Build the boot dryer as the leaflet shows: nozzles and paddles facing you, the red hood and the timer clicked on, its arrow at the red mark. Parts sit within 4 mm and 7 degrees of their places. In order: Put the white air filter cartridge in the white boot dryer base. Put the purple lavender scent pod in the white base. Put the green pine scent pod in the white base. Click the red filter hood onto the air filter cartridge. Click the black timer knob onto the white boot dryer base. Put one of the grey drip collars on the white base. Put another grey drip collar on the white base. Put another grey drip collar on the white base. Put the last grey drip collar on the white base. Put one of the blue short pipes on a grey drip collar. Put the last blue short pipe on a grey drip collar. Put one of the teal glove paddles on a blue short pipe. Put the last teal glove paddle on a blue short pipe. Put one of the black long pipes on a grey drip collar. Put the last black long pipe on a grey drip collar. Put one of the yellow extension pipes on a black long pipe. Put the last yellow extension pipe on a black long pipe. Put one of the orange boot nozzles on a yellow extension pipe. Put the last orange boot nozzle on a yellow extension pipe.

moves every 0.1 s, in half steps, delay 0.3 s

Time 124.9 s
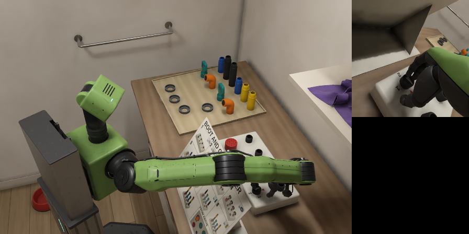C542 R578776451495600505429493570042t515518625i524575625m507576625r490540566e537702416

R504544499
R506550499498500498500i501501502m500501502
R508552498
R510552498i502503503m501503503
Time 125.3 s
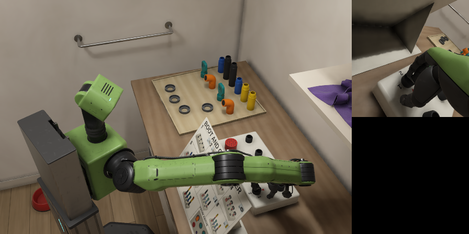C542 R578777451496600505429494570041t515518625i523574624m506574624r490540566e538703416

R512544497i503504503m501504503
R512528499i503505503
R510514500496498501500i504505503m501504503
R509500502i504504502
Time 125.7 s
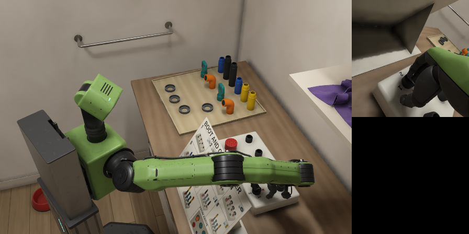C542 R577777451496600506429493570040t515518625i521573624m506573624r490540566e538704416

R507486505
R506472507498498498500i500499499
R503470505i498497499m500499499
Ri498498499m500498498
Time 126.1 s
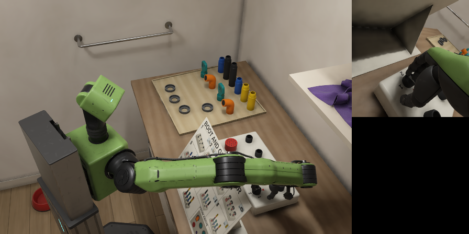C542 R578776450494600506429492570045t515518625i526578627m507577627r490540566e537704415

Ri499499499
hold
hold
hold
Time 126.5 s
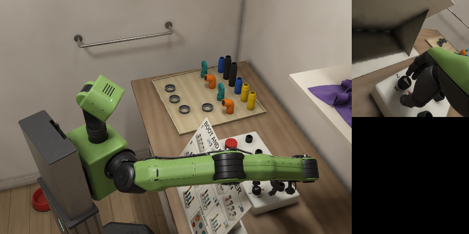C542 R578771451495600505428493570043t515518625i524576626m507576626r490540566e537702417

R506488501496510499500t500496500i500504500m500504500
R517474502492520500500t500488500i500512500m500513500
R524462505491526496500t500485500i500515500m500515500
R527458508493530495500
R523462509495528495500
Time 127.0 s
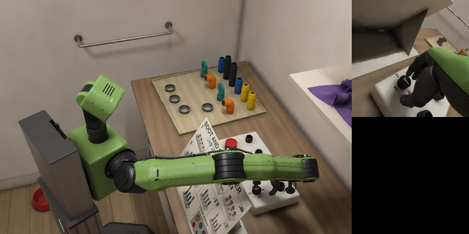C542 R579771451495600504430494572044t515517625i524576625m507576625r490540566e537701417

R520470508497520495500
R512484506499512496500
hold
R500500500500500500500
